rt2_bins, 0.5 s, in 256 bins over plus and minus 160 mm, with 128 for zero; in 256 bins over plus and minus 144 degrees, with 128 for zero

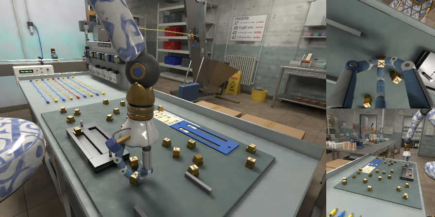R 390 -170 38, -10 -5 -99, 11 99 -6, 15, tips 0 -16 146, 14 10 146, -11 6 144. Base. Camera 207 -472 346, 61 71 -35, 77 -64 4

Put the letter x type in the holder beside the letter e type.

0 127 134 154 128 128 126 255 128 126 129 131 129 130 126 129 130 128 128 128
